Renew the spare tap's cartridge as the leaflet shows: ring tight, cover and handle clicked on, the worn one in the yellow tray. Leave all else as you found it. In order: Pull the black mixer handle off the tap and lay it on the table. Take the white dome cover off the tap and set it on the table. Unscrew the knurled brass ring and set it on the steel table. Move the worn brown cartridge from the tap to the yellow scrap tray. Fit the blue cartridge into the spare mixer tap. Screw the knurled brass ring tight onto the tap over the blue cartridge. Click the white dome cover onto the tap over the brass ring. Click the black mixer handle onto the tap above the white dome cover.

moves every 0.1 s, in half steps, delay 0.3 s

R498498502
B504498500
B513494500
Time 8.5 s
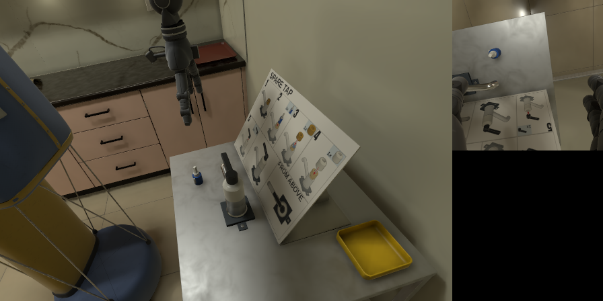C540 R464580409501600501500499600152t500408677i515590678m485590678e421468311

B524489500
B533485500
B536483499
B531485499
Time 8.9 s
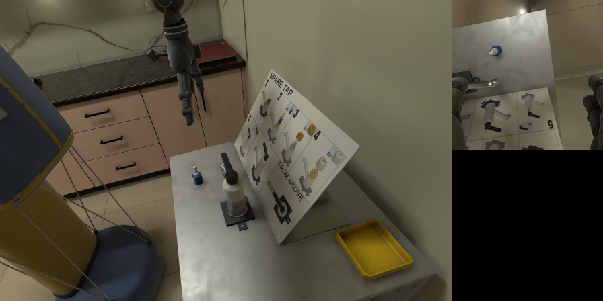C540 R467579408501600501500499600152t500408677i515590678m485590678e423468310

B522489500
B511495500
hold
hold
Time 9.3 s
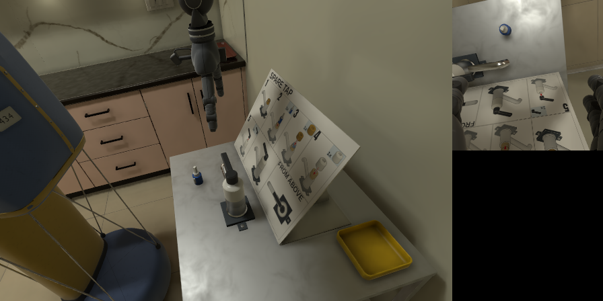C540 R483581400500600501500499600152t500408677i515590678m485590678e437468303

hold
hold
hold
hold
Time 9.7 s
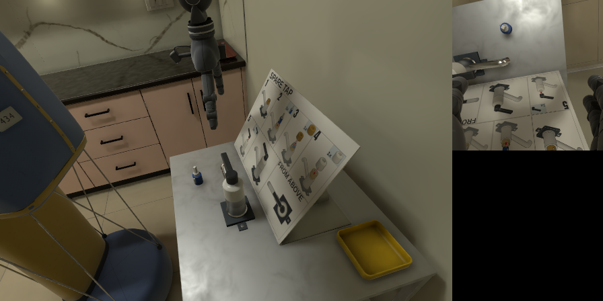C540 R482579401501600500500500600152t500408677i515590678m485590678e439468303

hold
R499500488500484500500t500504500i500496500m500496500
R502506474500470500500t500512500i500488500m500488500
R504508466500462500500
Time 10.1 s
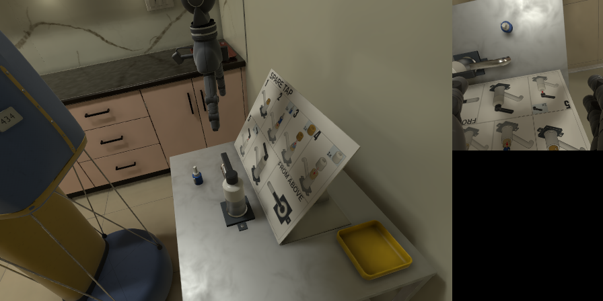C540 R483580400500600501500499600152t500408677i515590678m485590678e439468302

R504506468500462502500t500510499i500490499m500490499
R504506470500462502500t500508499i500490499m500490499e491496483
R504508470500464500500t500507500i500489500m500489500
R504506470500464500500t500506500i500488500m500488500
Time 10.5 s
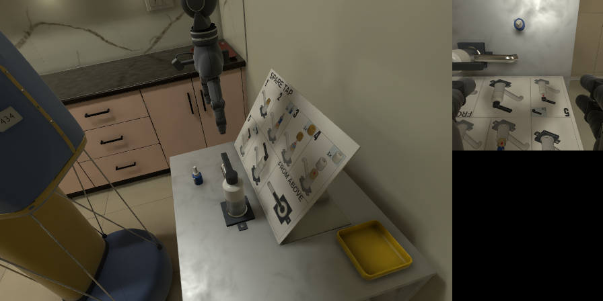C540 R484581395500600501478499598137t500419677i515579679m485579679e438468299

R504506468500462500500t500506500i500487500m500487500
R504506468500462500500t500507500i500488500m500488500
R504506468498464500500t500508500i500488500m500488500
R504506468498464502500t500508500i500488500m500488500e491496487
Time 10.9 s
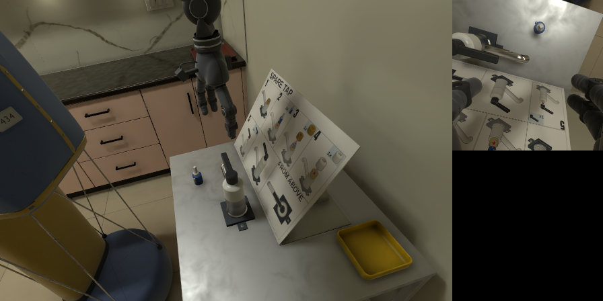C540 R486583388499600501452499588115t500428677i515566678m485566678e436467294

R502506470500462502500t500509500i500488500m500488500e489494485
R502506468500462500500t500509500i500488500m500488500
R504506468500462500500t500510500i500488500m500488500
R504506468500464500500t500510500i500488500m500488500
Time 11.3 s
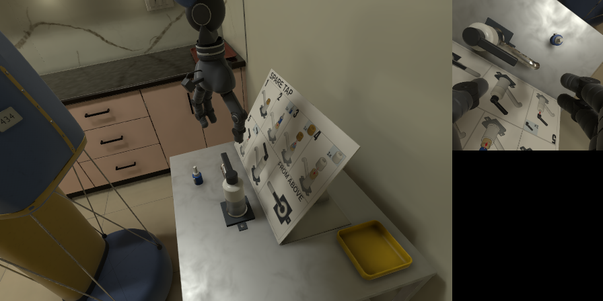C540 R487585380498600500430499571091t500437677i515551678m485551678e434466291

R504506470500464500500t500511500i500488500m500488500
R504506468500464502500t500512500i500490500m500490500
R504506468500462502500t500512500i500495500m500495500e491498487
R504506470500462500500t500512500i500497500m500497500e491496487
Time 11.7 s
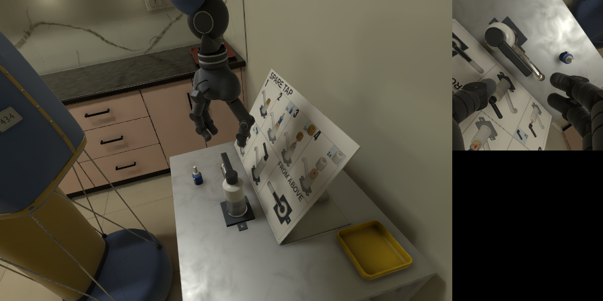C540 R488587373498600500413498549066t500449677i515537678m485537678e431465287

R502506470500464500500t500512500i500498500m500498500
R504506468500464502500t500506499i500494499m500494499e500516476
R504506468502462502500t500503500i500499500m500499500e504530468
R504508468502462500500t500506499i500496499m500496499e500524470
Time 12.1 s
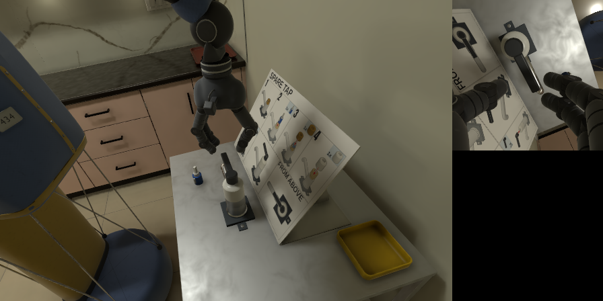C540 R489589366497600500403497523044t500463677i515530678m485530678e429465284

R504508468500464500500t500513497i500492498m500492498
R502506470500464502500t500501500i500502500m500502500
R502504474500466502500i500504501m500504501e501514482
R501502484500478500500e503518482
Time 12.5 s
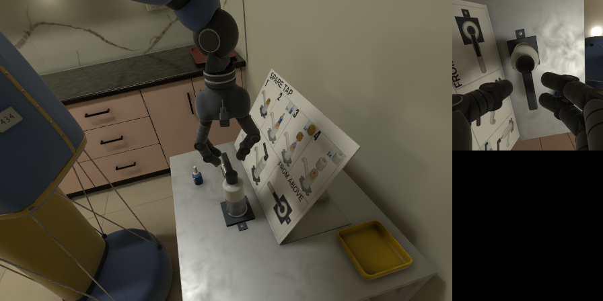C540 R491591358496600500400496495033t500470676i515526677m485526677e429468278

R500500494
hold
hold
hold
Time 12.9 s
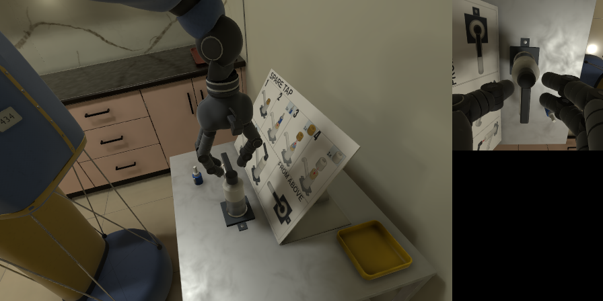C540 R492593353496600499403496476035t500470676i515528678m485528678e428469275

hold
R498496502
R496494504
hold
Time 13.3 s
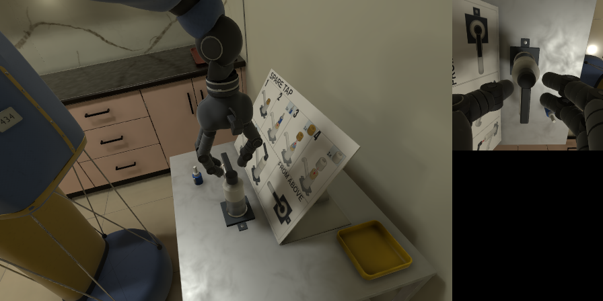C540 R492592353496600499403496476036t500470676i515528678m485528678e428470275

hold
R498498502
hold
R500506500
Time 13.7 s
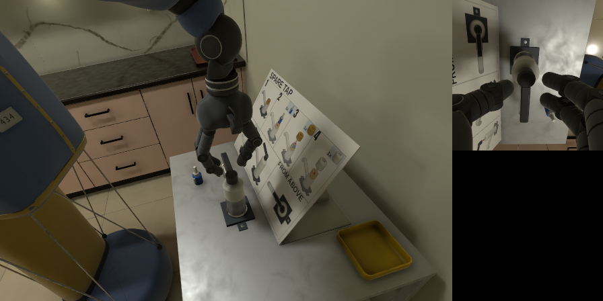C540 R491592353496600499403496476036t500470676i515528678m485528678e428469275

R504520498
R504530498
R502528500
R498524502500498500500
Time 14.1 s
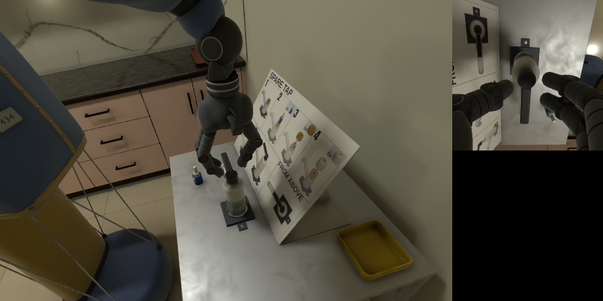C540 R492593353496600499403496476036t500470676i515528678m485528678e428470275

R496520502
R496514502
hold
R498500502
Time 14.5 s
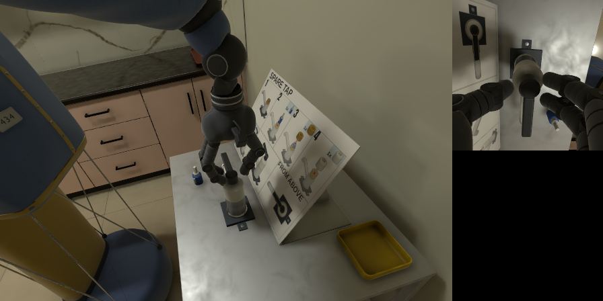C540 R492600353495600499403495475036t500470676i515528678m485528678e431473275

hold
hold
Rt500504500i500495500m500495500
hold
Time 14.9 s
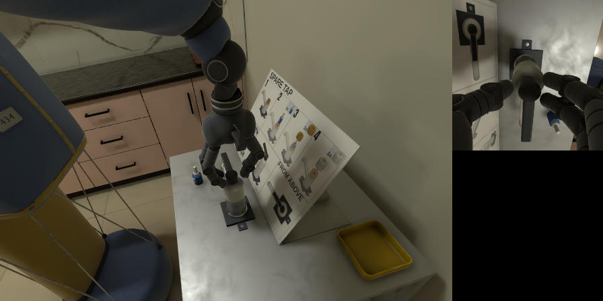C540 R492601353496600499403496475036t500470676i515528678m485528678e431475274

Rt500504500
Rt500504500i500495500m500495500
Rt500504500i500495500m500495500
Rt500504500i500495500m500495500
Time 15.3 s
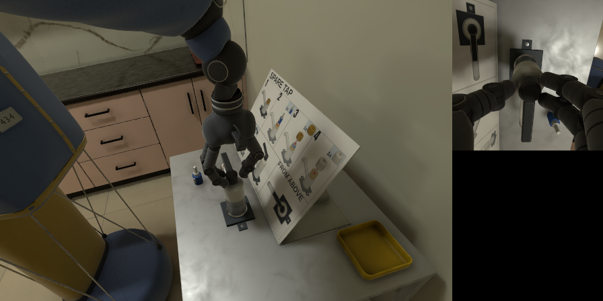C540 R492601353496600499403496475029t500473676i515524678m485524678e431475274

Rt500504500i500495500m500501500
Rt500505498i500496498m500495498
Rt500515494i500488495m500487495
Rt500519492i500485494m500483494
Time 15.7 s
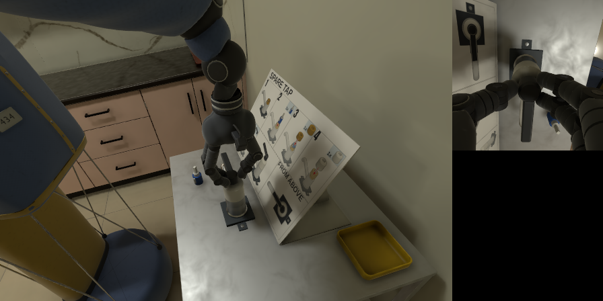C540 R492601353496600499403496475022t500477677i515521678m485522679e431475274

R498494502
R498490502i500485495
R498486502t500520492i500485494m500483494
R498484502t500522490i500483493m500481493
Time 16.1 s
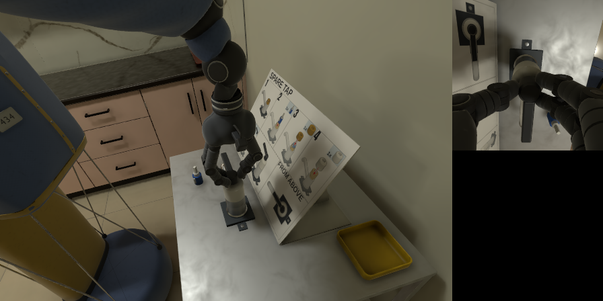C540 R492602353496600499403495475018t500479676i515519677m485520678e431475274

R496476502t500521491i500484494e494488504
R496458502498500500500t500518493i500486495m500484495e488476507
R474460502496500498500e484476501
R434488498492500499500m500484494e481484489
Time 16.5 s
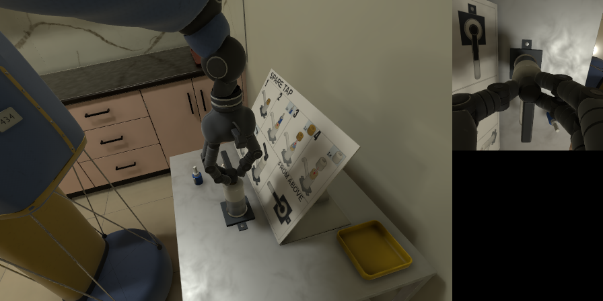C540 R492599353496600499403496475018t500479676i515518677m485520678e431474274

R406518496490500497500e487496485
R397538495488500497500e495504488
R406556496488500499500t500521491i500484494m500482493e510514499
R420574499488500499500t500523489i500482493m500480492e525526510
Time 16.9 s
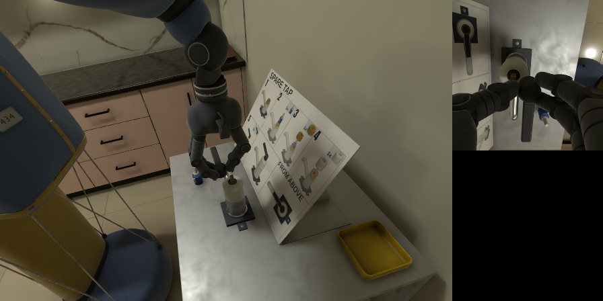C540 R483595352497600495403496476018t500479676i515518677m485520678e427469274

R442590502488500499500t500526488i500480492m500478491e541536521
R468602502490500499500t500524489i500482493m500479492e554550535
R486596503490500499500i500481492m500479491e557552538
R496578502t500525488i500480492m500478491e544548531
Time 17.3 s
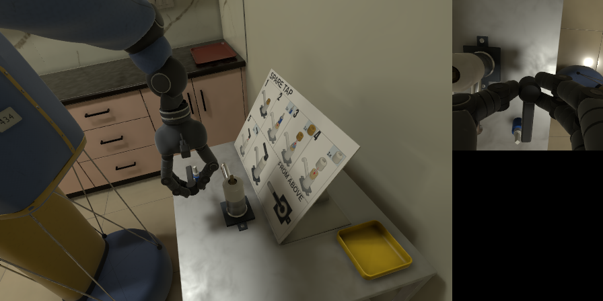C540 R465609351499599487403496476017t500479675i515518677m485520678e428471274

R496556502496500498500e531540518
R496538500e520532507
R496522500t500523490i500482493m500479492
R498508502t500518493i500486495m500483494
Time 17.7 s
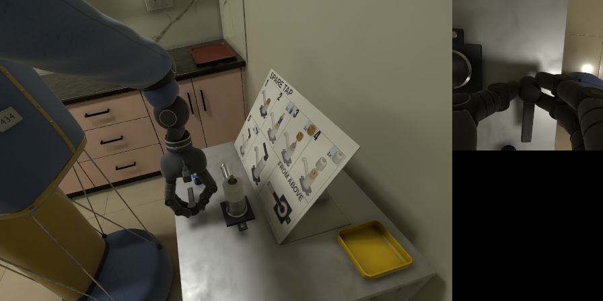C540 R463628351500598481403495477017t500480675i515518677m485520678e439480282

Rt500517493m500484494
hold
hold
R498496502t500509497i500493498m500492497
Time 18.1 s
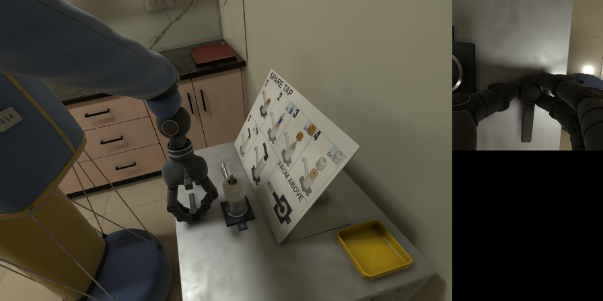C540 R463633351500598480403496477018t500479676i515518677m485520678e442484283

Rt500501500i500499500m500499500
R498494502t500499500i500501500m500501500
R498492502t500498500i500503500m500503500
R498474502t500497500i500504500m500504500
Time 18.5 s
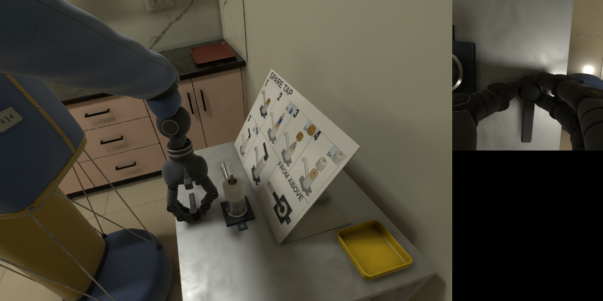C540 R463633351500598480403496477019t500479676i515519678m485521678e442484283

R498450502t500492500i500510500m500508500
R498420500504506498500t500483500i500518500m500516500e460456473
R500402500506514498500t500482500i500519500m500518500e449450459
R508392501508520497500m500513500e445454456
